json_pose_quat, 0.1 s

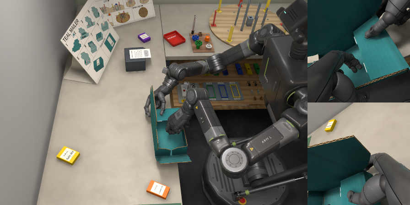R 580 -10 823, 4 90 -44, 88 -24 -41, 49, tips 18 18 124, 23 80 125, 6 83 125, -10 43 56, -22 42 51. L 476 67 806, -25 -4 -97, -95 -19 25, 53, tips 15 -13 124, 23 -81 125, 6 -81 126, -10 -40 66, -21 -39 59. Base. Camera 664 887 1922, -5 -66 -75, -100 5 2
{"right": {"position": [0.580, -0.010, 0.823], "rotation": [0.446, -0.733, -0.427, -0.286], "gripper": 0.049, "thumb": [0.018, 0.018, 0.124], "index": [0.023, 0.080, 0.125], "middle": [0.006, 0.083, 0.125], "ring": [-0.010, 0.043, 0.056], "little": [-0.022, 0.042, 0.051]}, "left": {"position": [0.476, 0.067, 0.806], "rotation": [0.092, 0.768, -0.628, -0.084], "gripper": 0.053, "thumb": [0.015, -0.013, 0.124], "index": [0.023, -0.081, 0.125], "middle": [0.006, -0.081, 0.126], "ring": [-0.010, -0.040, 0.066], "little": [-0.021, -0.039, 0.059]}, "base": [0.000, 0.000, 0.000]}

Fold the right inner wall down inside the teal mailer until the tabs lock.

{"right": {"position": [0.579, -0.010, 0.823], "rotation": [0.444, -0.733, -0.428, -0.286], "gripper": 0.033, "thumb": [0.015, 0.021, 0.124], "index": [0.024, 0.078, 0.125], "middle": [0.006, 0.078, 0.125], "ring": [-0.010, 0.043, 0.058], "little": [-0.021, 0.041, 0.052]}, "left": {"position": [0.470, 0.068, 0.822], "rotation": [0.060, 0.750, -0.658, -0.037], "gripper": 0.055, "thumb": [0.015, -0.012, 0.124], "index": [0.023, -0.082, 0.125]}}
